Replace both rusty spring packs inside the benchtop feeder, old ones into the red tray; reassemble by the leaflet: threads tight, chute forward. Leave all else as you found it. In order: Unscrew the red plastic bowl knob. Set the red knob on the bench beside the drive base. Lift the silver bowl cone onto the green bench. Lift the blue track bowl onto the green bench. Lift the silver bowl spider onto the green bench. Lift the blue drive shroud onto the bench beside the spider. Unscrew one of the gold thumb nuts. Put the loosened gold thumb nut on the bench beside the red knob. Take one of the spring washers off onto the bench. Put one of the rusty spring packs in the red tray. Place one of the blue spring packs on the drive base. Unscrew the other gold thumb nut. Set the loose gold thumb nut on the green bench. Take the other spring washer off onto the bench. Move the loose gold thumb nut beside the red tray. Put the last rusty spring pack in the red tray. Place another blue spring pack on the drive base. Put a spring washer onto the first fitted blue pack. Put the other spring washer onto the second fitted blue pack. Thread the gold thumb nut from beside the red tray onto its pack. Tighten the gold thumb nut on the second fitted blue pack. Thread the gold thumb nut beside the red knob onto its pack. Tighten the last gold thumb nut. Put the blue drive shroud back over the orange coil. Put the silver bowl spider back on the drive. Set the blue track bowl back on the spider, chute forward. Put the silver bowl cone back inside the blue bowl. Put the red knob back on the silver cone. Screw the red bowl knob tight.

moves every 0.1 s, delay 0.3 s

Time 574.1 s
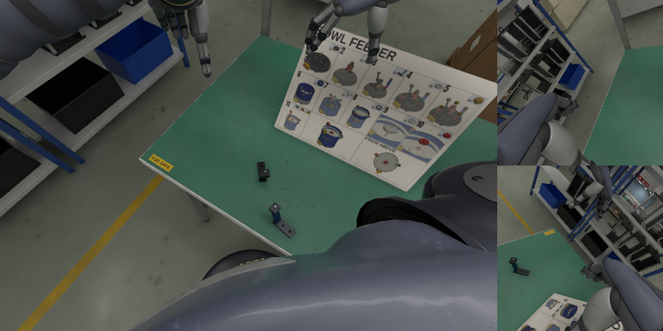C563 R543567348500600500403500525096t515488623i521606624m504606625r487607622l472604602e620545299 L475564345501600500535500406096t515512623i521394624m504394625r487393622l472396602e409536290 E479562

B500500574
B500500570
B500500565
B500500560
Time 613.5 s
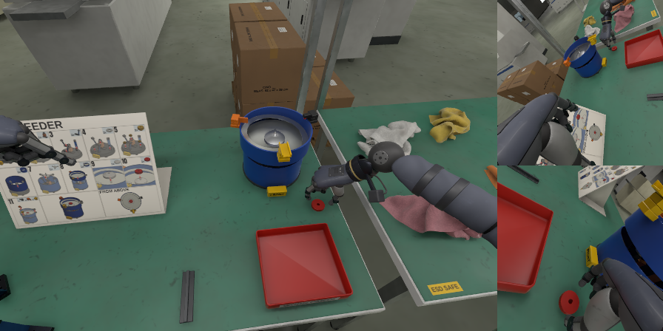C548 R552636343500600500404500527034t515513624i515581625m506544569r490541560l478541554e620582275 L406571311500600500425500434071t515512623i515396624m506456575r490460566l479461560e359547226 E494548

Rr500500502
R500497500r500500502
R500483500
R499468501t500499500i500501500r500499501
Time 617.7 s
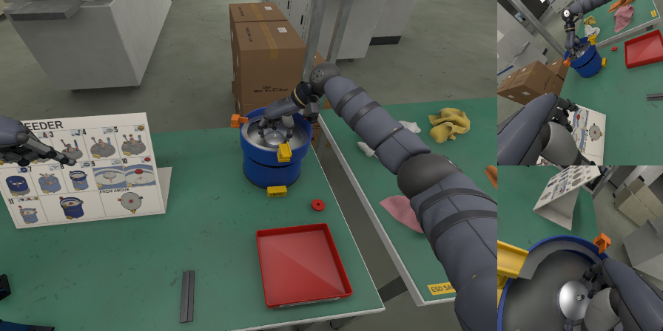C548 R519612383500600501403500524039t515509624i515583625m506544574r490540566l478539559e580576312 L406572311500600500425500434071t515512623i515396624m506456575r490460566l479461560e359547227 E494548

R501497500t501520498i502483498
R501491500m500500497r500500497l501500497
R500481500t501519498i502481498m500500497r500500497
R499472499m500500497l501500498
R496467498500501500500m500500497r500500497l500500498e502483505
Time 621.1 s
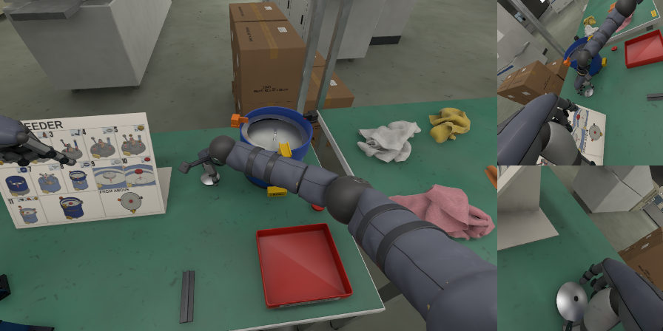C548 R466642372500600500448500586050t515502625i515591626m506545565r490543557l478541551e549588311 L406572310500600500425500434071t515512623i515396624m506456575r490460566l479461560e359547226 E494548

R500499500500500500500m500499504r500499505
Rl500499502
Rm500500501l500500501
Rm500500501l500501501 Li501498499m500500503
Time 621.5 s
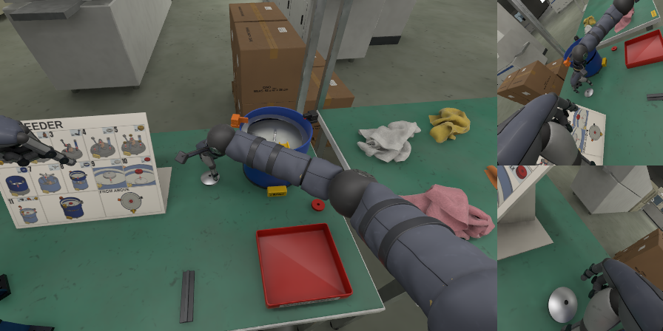C548 R466635372500600500448500586055t515499624i515594626m506544572r491540564l479539556e549587312 L406572311500600500425500434071t515512623i515396624m506456575r490460566l479461560e359547226 E494548

Li504498500m499496520
Rl500501501 Li506498500m499475542
Rl500500501 Li507497499m500451545
Rl500500501 Lm501443529
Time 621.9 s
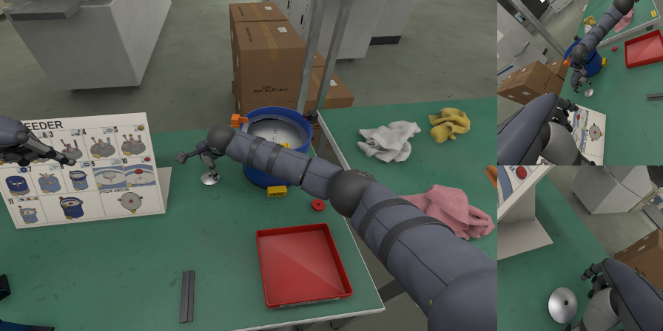C548 R466635372500600501448500586055t515499624i515594626m506544574r491540566l479539558e549587312 L406571311500600500425500434071t515512623i517397625m506457580r490460566l479461560e359547226 E494548

Lm501461510
Lm501481500
hold
hold
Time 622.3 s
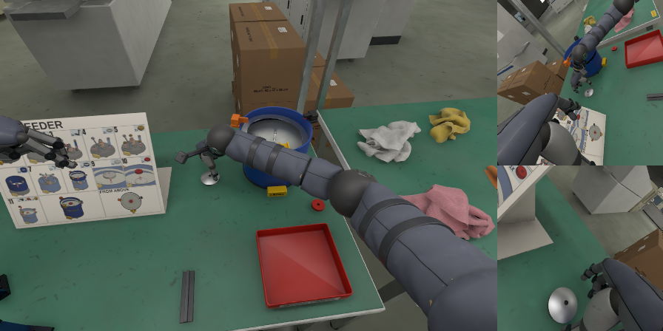C548 R466635372500600500448500586055t515499624i515594626m506544574r490540566l479539559e549587312 L406572310500600500425500434096t515512623i523398626m506400626r490460566l479461560e359547226 E494548

Rt500499500i501501500m500500503 Lm500499500
Rt500496500i504505500m499504520
Rt500492499i507509499m498519540
Rt500490499i507510499m499549545
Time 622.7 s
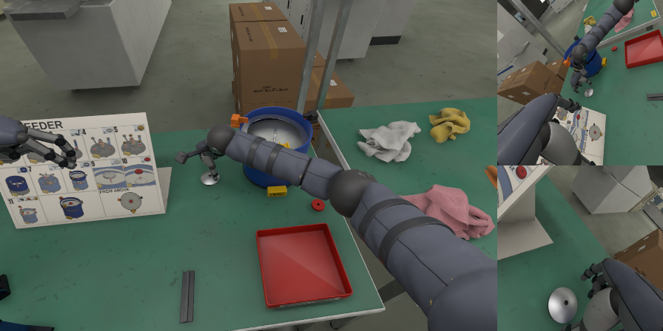C548 R466635372500600500448500586055t515499624i515595626m506544575r490540566l479539559e549587312 L406572311500600500425500434096t515512623i523398626m506394625r490460566l479461560e359547226 E494548

Ri505506499m501551531
Rm502544511
Rm502522501
hold
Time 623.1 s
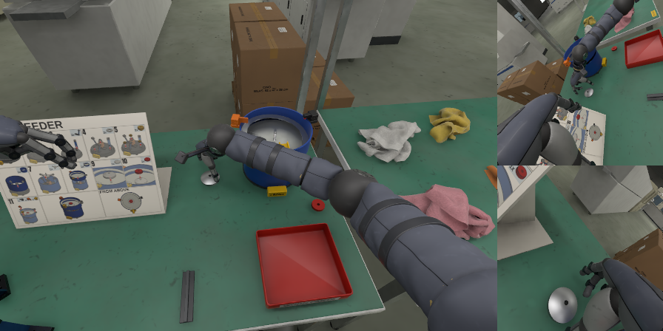C548 R466635372500600500448500586091t515489623i523605624m505584624r490540566l479539559e549587312 L406572311500600500425500434096t515512623i523398626m506394625r490460566l479461560e359547226 E494548

hold
hold
hold
hold
hold
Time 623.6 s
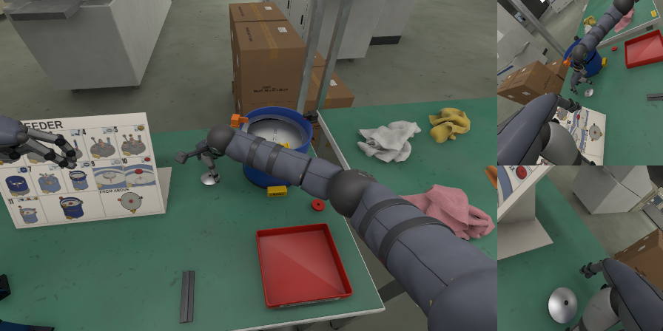C548 R466635372500600500448500586096t515488623i523605624m507606626r490540566l479539559e549587312 L406572311500600500425500434096t515512623i523398626m506394625r490460566l479461560e359547226 E494548

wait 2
R501482500 L514498511500503500500t500496501i501500500m500505500
R503462500500499500500t500502501i500498501m500498500 L528497522500506500500t500488503i500503501m500507501r500499499l500500499
R508447502500497500500e513475512 L541498533500508501500t500498501i500500499m500503500
R515443503500495500500t500507501i500497501m500496500 L548500539500509500500t500493500i500507499m500508500e513507564
R522440504500492500500t500505501i500496500m500496500 L553501541500510500500t500491500m500511500r500500501e519505566
R529442504499489500500t500509501i500493500m500492500 L553502541501510500500t500489500i500506499m500512500l501500501
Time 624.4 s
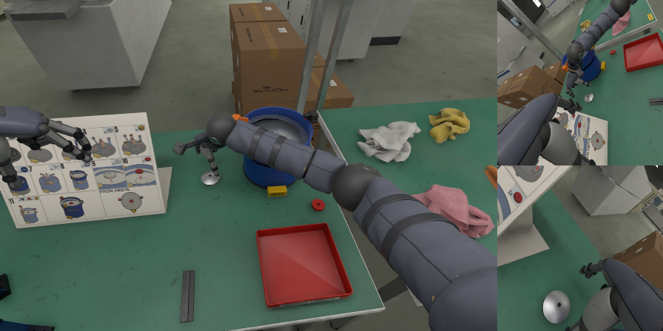C548 R468621372500600501447499585096t515489623i523604625m507605625r490540566l479539559e553581315 L416571319500600500421500439090t515505625i523401627m506399626r490460566l478461559e361550242 E494548

R538447505499485500500t500510501i500492500m500489500 L553503541501510500500t500490500i500508499m500512500
R546453507499482500500t500509500m500488500 L552504542501510500500t500490500i500511500m500512500
R554463508499480500500i501493499m500488500 L552506542501510500500t500490500i500511500m500512500
R559471509499478500500t500503498i501491499m500488500 L553508541501510500500t500491500i500511500m500512500
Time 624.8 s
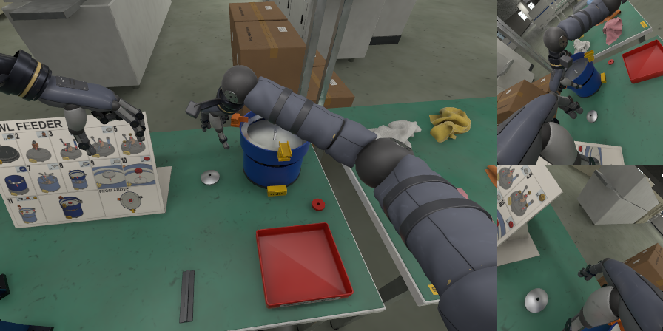C548 R480596374500600501434499575082t515498626i523595626m507596625r490540566l479539559e564570318 L439571337500600499412500452070t515495625i523410626m506412625r490460566l479461560e372552270 E494548

R563481510500476500500t500508500i500490500m500488500 L552510541501510500500t500491500i500511500m500512500e548500544
R564488511500475500500t500511500i500489500m500488500 L551511541501510500500t500491500i500512500m500512500e552497540
R565497511499475500500t500511500i500488500m500488500 L550514541501509500500t500490500i500511500m500506500e557497537
R564504510499475500500t500509500i500488500m500487500 L549518540501509500500t500490500i500506500m500505500e561499532
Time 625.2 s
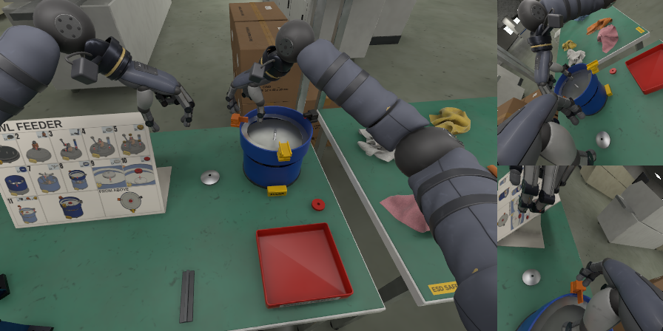C548 R504584377500600501413499550062t515506624i524585625m507581626r490540566l479539559e579564316 L461575354500600499406500466043t515484625i523424626m506427626r490460567l479461560e391553292 E494548

R561512509500477500500t500510500i500487500m500494500 L546523538501509500500t500495500i500504500e563501525
R556517509500479500500t500510500i500494500m500495500 L541526535501508500500t500498499
R544524507500483499500t500511500i500494500 L531530526501506500500t500498500
R529527504500487499500t500503499i500497499m500496499 L520533517501504499500t500498500
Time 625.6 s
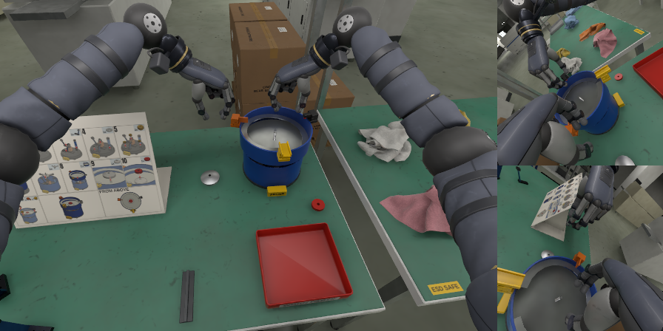C548 R531585382499600501401499516035t515519625i524570626m507567626r490540566l479539559e586562313 L483582371500600499402499480023t515473625i523434626m506435626r490460567l479461560e417552305 E494548

R514520502500493499500t500501500i500498500m500499500 L508524509
R504508500t500502500
L498500501501500500500
R500499499 L499500499
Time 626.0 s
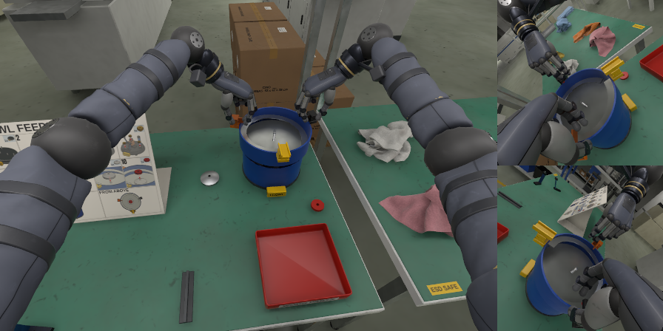C548 R545595384499600500400499497022t515526624i524564625m507564625r490540566l479539559e585563313 L493595379500600499401500486021t515471625i523436626m506436626r490460567l479461560e435555309 E494548

hold
R500507501 L500508500
R499515500499500499500 L500516501
R499517499 L500518500501500500500
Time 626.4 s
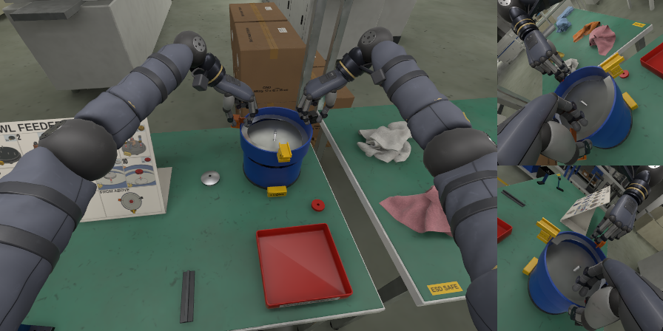C548 R545595384500600500400500497020t515529625i524565626m507564626r490540566l479539559e585563314 L493595379500600500401500486020t515471625i523436626m506436626r490460567l479461560e436555309 E494548

R499514499 L500514500
R499508499 L499509499
R500502500 L500503499
hold
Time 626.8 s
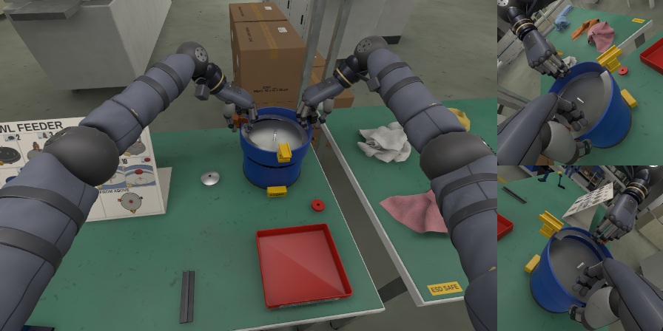C548 R545602384501600499400500497020t515529625i524565626m507564626r490540566l479539559e585566313 L493602379500600501401500486020t515471625i523436626m506436626r490460567l479461560e435559308 E494548

Rt500503500i500497500m500497500 Lt500497500i500504500m500503500
Rt500506500i500494500m500494500 Lt500494500i500506500m500506500
Ri500494500 Li500506500
Rt500505500i500494500m500494500 Lt500494500i500507500m500506500
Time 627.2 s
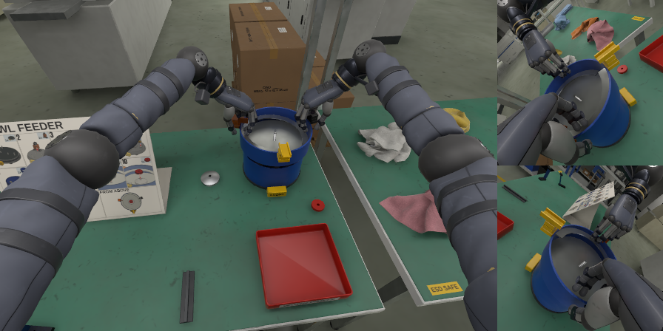C548 R545603384500600499400500497019t515530625i524564626m507564626r490540566l479539559e585566313 L493603379500600501401500486019t515470625i523436626m506437626r490460567l479461560e435559308 E494548

Rt500505500i500494500m500494500 L500500500t500494500i500507500m500506500
Rt500505500i500494500m500494500 Lt500494500i500507500m500506500
Rt500505500i500494500m500494500 Lt500494499i500505499m500506499
Rt500504500i499497499m500498499 Lt500493498i499506498m500504498r500500499l500500499
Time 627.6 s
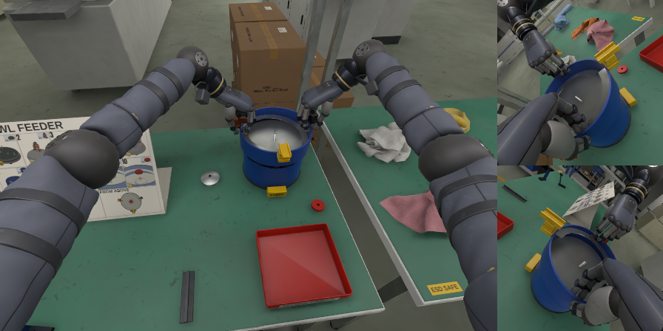C548 R545602384500600499400500497005t515536625i524557626m507556626r490540566l479539559e585566313 L493603379500600501401500486004t515463625i524444626m506444626r490460567l479461560e435559308 E494548

Rt502518492i497489495m499491494r500500499l500500499 Lt503471485i496516492m499513491r500500497l500500498
Rt505538478i494479489m498481488r500500497l501500498 Lt507454469i493526485m498522484l500500497
Rt509551460i492471482m497473481l501500497 Lt509449460i492530482m496526481r500500497
Rr500500497 Lm496525482r500500497l501500497
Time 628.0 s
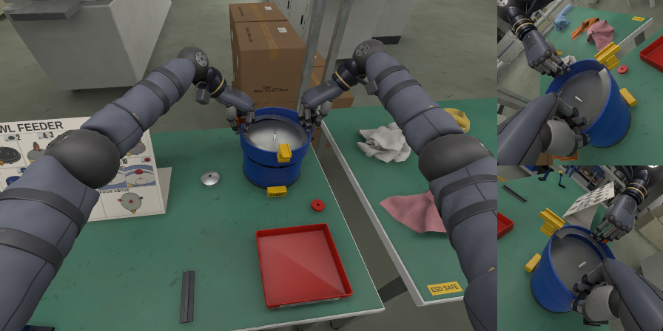C548 R545602384500600500400500497000t515539625i524554627m507553626r490540566l479539559e585566313 L493603379500600501401500486000t516460625i524447626m507447625r490460566l479461559e435559308 E494548

Ri492471482r500500497l501500497 Li492530482
Lt509451462m497526482r500500497l501499498
Rr500500497l500500498 Lr499500497l500500498
Rr499500497l500500498
